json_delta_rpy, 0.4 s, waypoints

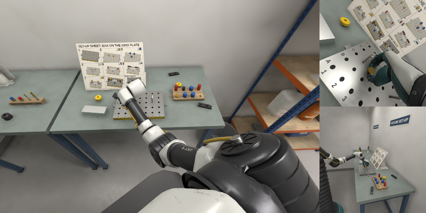R 610 -241 41, 0 0 -100, 98 -20 0, 24, tips 15 29 124, 24 68 125, 6 68 125, -10 43 56, -22 42 50. Base. Head -35 50. Camera 55 -48 679, 52 -37 -77, -58 -81 0

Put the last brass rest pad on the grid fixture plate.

{"arm": {"position": {"x": 12.4, "y": -66.3, "z": 31.8}, "rotation": {"roll": -0.1, "pitch": 0.1, "yaw": 7.8}, "grip": 0.38, "thumb": {"thumb_x": 0.0, "thumb_y": -7.3, "thumb_z": 0.1}, "index": {"index_x": -1.0, "index_y": 5.1, "index_z": 0.0}, "middle": {"middle_x": 0.0, "middle_y": 5.5, "middle_z": 0.1}, "ring": {"ring_x": 0.1, "ring_y": -2.1, "ring_z": 7.7}, "little": {"little_x": 0.9, "little_y": -2.0, "little_z": 5.6}}, "base": {"forward": 0.0, "left": -0.1, "turn_left": 0.0}}
